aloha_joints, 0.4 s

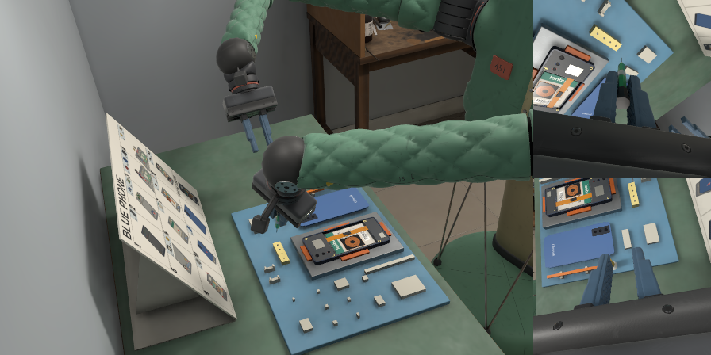R joints 107 58 -104 110 -59 47 -34, 769 -183 157, 19 68 -71, 96 -27 0, 24. L joints 112 29 -114 84 136 -65 54, 864 23 141, -12 -45 -88, 24 -88 42, 12. Torso joints 540. Camera 1265 716 829, -39 -70 -60, -83 55 -10
[1.954, 0.500, -1.988, 1.467, 2.367, -1.132, 0.943, 0.11, 1.876, 1.020, -1.815, 1.924, -1.024, 0.826, -0.587, 0.22, 0.540]

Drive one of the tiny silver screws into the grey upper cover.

[2.067, 0.397, -2.139, 1.489, 2.298, -1.128, 1.380, 0.00, 1.878, 1.030, -1.815, 1.930, -1.021, 0.834, -0.592, 0.22, 0.540]
